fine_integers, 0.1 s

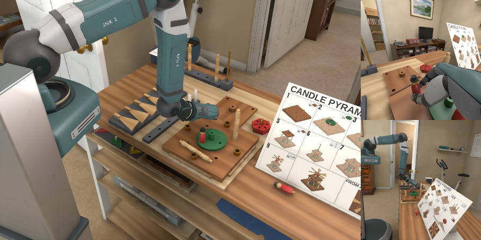R 508 -266 82, 62 14 -77, 29 -95 6, 8, tips 15 30 124, 16 62 126, 7 43 67. Base. Camera -418 -545 843, 72 30 -63, 38 -92 -1
50793,-26557,8190,-28800,-4602,-10453,800,1526,2990,12435,1560,6232,12572,667,4348,6682,0,0,0

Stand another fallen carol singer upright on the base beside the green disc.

50637,-26697,6717,-28249,-3132,-11189,0,1592,3489,12327,1625,5720,12451,661,4394,6675,1,0,4
